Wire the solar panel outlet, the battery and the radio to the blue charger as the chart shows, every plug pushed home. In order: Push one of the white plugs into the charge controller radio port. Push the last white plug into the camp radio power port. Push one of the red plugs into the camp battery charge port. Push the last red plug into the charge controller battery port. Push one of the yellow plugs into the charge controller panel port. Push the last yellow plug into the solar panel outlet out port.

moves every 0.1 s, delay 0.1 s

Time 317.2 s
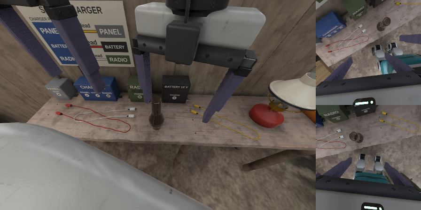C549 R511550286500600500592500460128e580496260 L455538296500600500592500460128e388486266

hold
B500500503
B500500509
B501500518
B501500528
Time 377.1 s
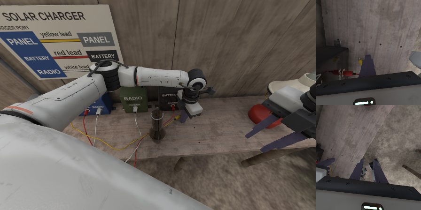C549 R578584279500600500546500411037e625512220 L533625323500600500533500406000e459553322

L498488500500500500540
L500496500500500500540
L501500500500500500540
L500501500500500500540
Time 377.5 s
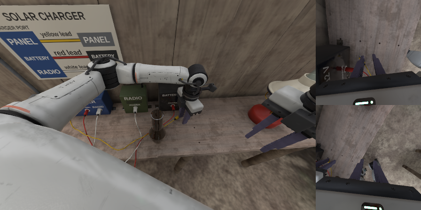C549 R578584279500600500546500411037e625512220 L533621323500600500533500406042e458551322

L500500500500500500539
hold
hold
L500501500
L500506500
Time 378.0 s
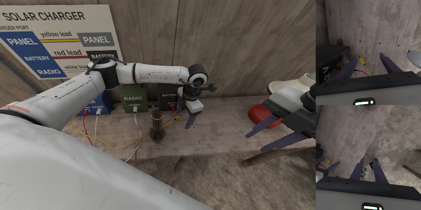C549 R578584279500600500546500411037e625512220 L533621323500600500533500406089e458551322

L500511500
L500511500
L500507500
L500504500
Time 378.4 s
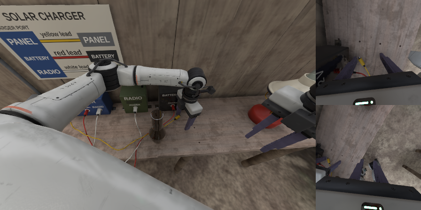C549 R578584279500600500546500411037e625512220 L533624323500600500533500406089e458553322

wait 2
L500500500500500500460
L500500500500500500460
L500500500500500500460
hold
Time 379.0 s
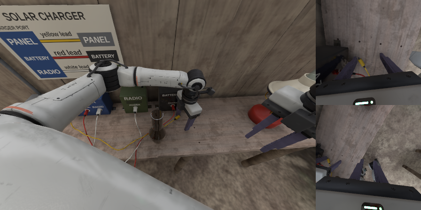C549 R578584279500600500546500411037e625512220 L533625323500600500533500406089e458553322

hold
L500500500500500500460
L500500500500500500472
hold
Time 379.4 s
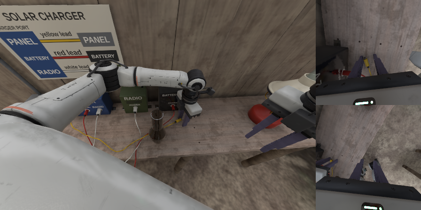C549 R578584279500600500546500411037e625512220 L533625323500600500533500406028e458553322

hold
hold
L498500499500500500503
L496499499
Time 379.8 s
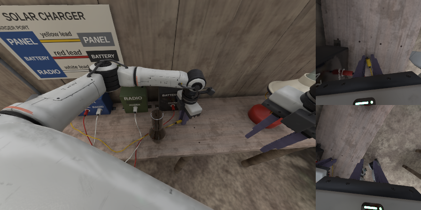C549 R578584279500600500546500411037e625512220 L533625323500600500533500406021e458553322

L492499498500499500500
L490499497500498500500
L489500497500497500500
L491500497
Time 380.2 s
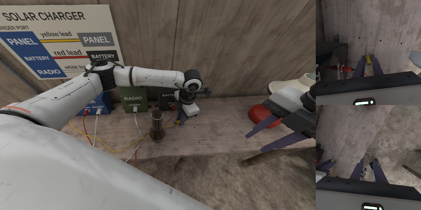C549 R578584279500600500546500411037e625512220 L529625322500600500535500406024e455553322

L495500498
hold
hold
L500500500500500500476
hold
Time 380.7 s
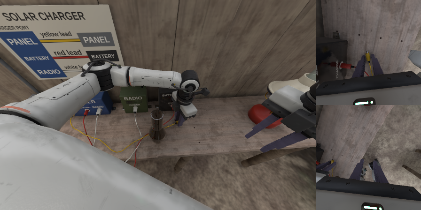C549 R578584279500600500546500411037e625512220 L528625321500600500536500407024e453553323

hold
hold
hold
hold
L501488500
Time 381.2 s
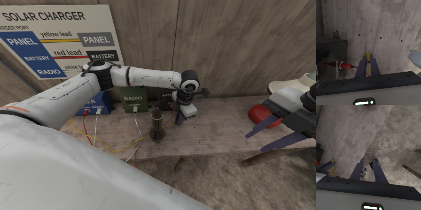C549 R578584279500600500546500411037e625512220 L528625321500600500536500407014e452553323

L502475499
L503466499500501500500
L502462499
L492464502
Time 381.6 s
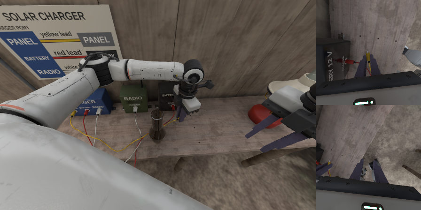C549 R578584279500600500546500411037e625512220 L529613321501600500535500406014e453549323

L480470507500500501500
L468481511
L460491512500498501500
L456497510500496501500
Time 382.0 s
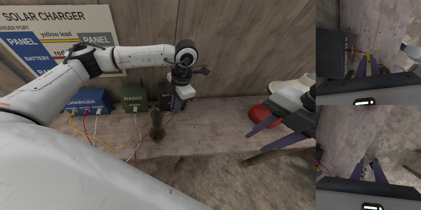C549 R578584279500600500546500411037e625512220 L518602324500600501536500407014e446542325

L454498507501495501500
L452500503502492502500
L451502500503490502500
L450502498504488503500
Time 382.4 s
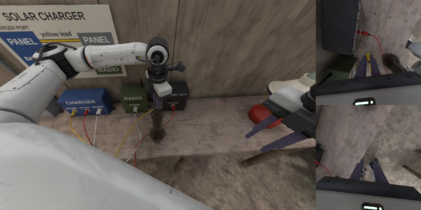C549 R578584279500600500546500411037e625512220 L498602327499600503545503411014e426542323

L448502496504487503500
L447502495503485504500
L446502495503484504500
L445502495504484504500
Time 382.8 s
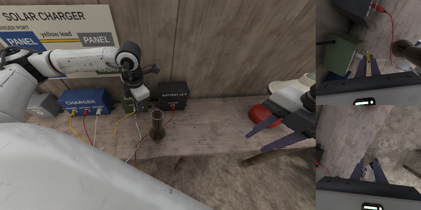C549 R578584279500600500546500411037e625512220 L475602325494599509562511423014e407541315

L445502494504483505500
L444502494503482505500
L444502495502482505500
L444501494502482505500
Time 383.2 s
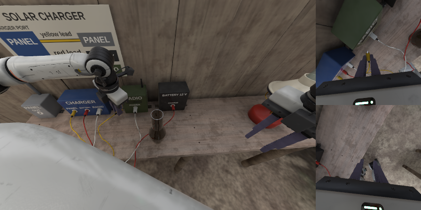C549 R578584279500600500546500411037e625512220 L450603322485598512579519442014e389540302

L444501494502483505500
L444502495502483505500
L444502495502482505500
L444502495502483506500
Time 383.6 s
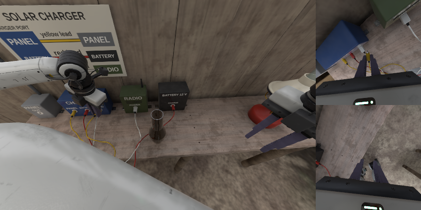C549 R578584279500600500546500411037e625512220 L425604320475596509590526466014e375537284

L445501495501484506500
L445502495501486506500e489495465
L444502495501487506500e491496465
L444503495501489506500e494493468
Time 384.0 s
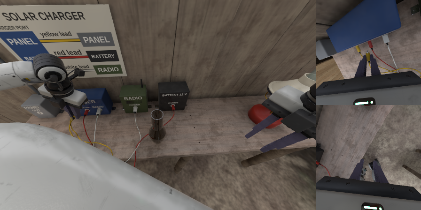C549 R578584279500600500546500411037e625512220 L401605317466594504593534488014e369534267

L444503495500490506500e495493471
L445503495500492505500
L445504496500493505500
L445506495500495505500
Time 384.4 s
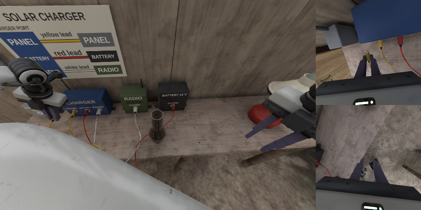C549 R578584279500600500546500411037e625512220 L376607315459591499591541502014e366531253

L446507495500496504500e500496482
L449508498501498503500e500500485
L455509501501499502500
L469511507
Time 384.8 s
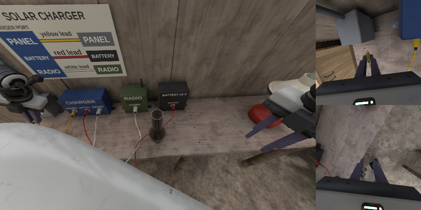C549 R578584279500600500546500411037e625512220 L353610313455589496589546506014e366529246

L484513512500500501500
L495508510
L499503503
hold
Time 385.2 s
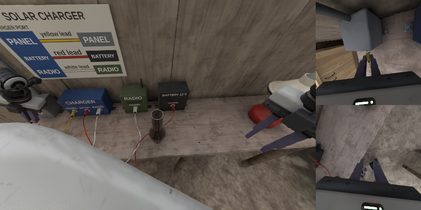C549 R578584279500600500546500411037e625512220 L346614317454588496588547507014e366529249

hold
L501500501
L502500505
L503499508
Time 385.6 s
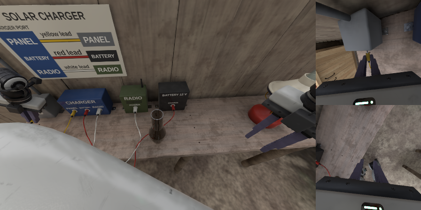C549 R578584279500600500546500411037e625512220 L346614317454588496588547507014e366529249

L502500508
L500500506
L499500507
L499500508
